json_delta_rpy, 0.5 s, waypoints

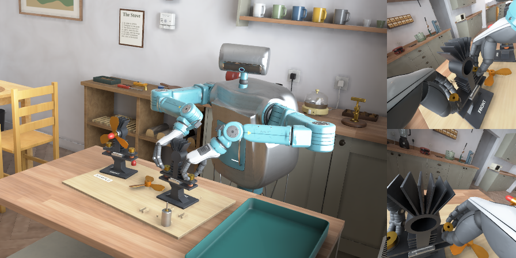R 559 129 129, 14 39 -91, 94 -34 0, 19, tips 14 29 124, 21 64 125, 4 62 124. L 523 237 129, -4 -34 -94, -99 13 0, 20, tips 17 -30 124, 21 -65 125, 4 -64 125. Base. Camera 1312 1338 707, -55 -78 -29, -83 56 7

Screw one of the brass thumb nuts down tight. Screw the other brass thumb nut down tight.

{"right": {"position": {"x": 1.5, "y": -0.5, "z": -0.2}, "rotation": {"roll": 0.1, "pitch": 0.5, "yaw": 46.9}, "grip": 0.28, "thumb": {"thumb_x": 0.1, "thumb_y": -2.6, "thumb_z": -0.4}, "index": {"index_x": 0.1, "index_y": 4.3, "index_z": -0.1}, "middle": {"middle_x": 0.0, "middle_y": 4.4, "middle_z": 0.0}}, "left": {"position": {"x": 0.6, "y": -0.9, "z": 0.3}, "rotation": {"roll": 0.0, "pitch": 0.2, "yaw": 42.1}, "grip": 0.27, "thumb": {"thumb_x": -0.1, "thumb_y": 2.5, "thumb_z": 0.0}, "index": {"index_x": 0.0, "index_y": -2.0, "index_z": 0.0}, "middle": {"middle_x": 0.0, "middle_y": -3.2, "middle_z": 0.0}}, "base": {"forward": 0.1, "left": 0.0, "turn_left": 0.0}}
